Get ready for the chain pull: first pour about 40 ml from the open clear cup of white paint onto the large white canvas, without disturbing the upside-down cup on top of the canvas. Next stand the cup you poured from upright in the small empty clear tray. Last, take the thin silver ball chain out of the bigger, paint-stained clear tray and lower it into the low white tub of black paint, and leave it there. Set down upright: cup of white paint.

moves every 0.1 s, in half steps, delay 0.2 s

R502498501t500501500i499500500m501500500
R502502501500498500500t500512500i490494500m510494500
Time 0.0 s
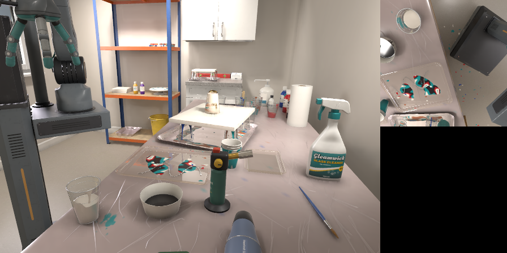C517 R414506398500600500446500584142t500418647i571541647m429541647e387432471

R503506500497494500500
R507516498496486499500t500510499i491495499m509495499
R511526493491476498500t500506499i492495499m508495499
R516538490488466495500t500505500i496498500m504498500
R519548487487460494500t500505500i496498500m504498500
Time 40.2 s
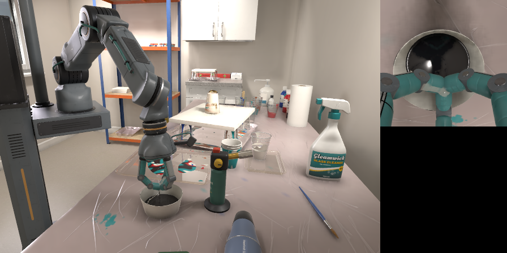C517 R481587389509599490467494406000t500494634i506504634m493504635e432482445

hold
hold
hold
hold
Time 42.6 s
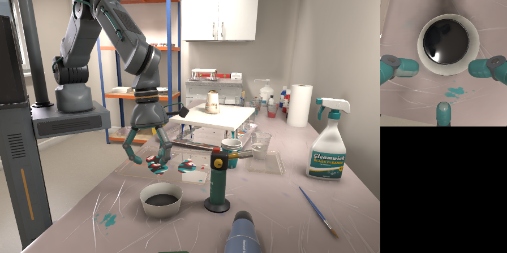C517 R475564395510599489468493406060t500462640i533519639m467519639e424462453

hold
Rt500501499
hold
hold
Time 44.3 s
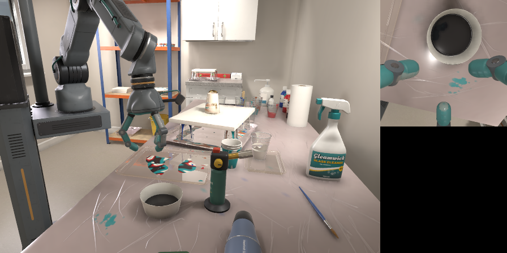C517 R473560397509599490467493406059t500462639i533519639m467519639e422458455

done
